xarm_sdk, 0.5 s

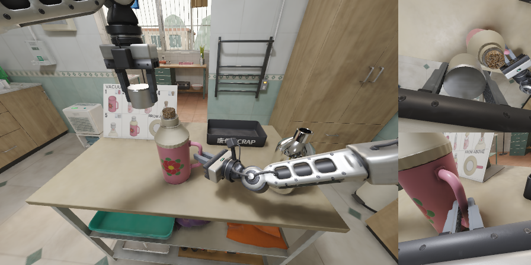R 491 49 104, 59 78 -21, 80 -60 0, 13. L 465 203 326, 1 -1 -100, 0 -100 1, 59. Base. Head 6 33. Camera 129 10 444, 83 9 -55, 11 -99 0
right.set_servo_cartesian([490.7, 48.7, 104.3, 180.0, -78.0, 52.9])
right.set_gripper_position(102)
left.set_servo_cartesian([465.3, 202.7, 325.7, 179.6, -0.4, -0.1])
left.set_gripper_position(458)
base.move(0.0, 0.0, 0.0)
head.move(6.1, 33.2)

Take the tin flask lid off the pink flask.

right.set_servo_cartesian([490.7, 48.9, 104.4, 179.4, -78.1, 53.4])
right.set_gripper_position(0)
left.set_servo_cartesian([438.5, 285.1, 250.6, 179.7, -0.2, -0.1])
left.set_gripper_position(348)
